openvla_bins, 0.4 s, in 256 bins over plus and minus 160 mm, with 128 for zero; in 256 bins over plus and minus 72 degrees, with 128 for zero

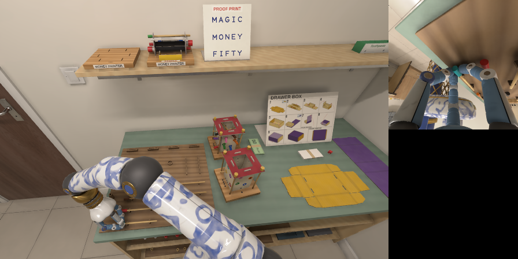R -298 383 667, 38 81 44, 76 -55 36, 6, tips 0 -6 146, 17 11 146, -5 4 145. Base. Head -2 43. Camera 1564, 0 -73 -68

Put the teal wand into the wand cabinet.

141 105 109 121 120 126 0 128 125 130 132 131 131 124 130 131 128 128 128 128 128
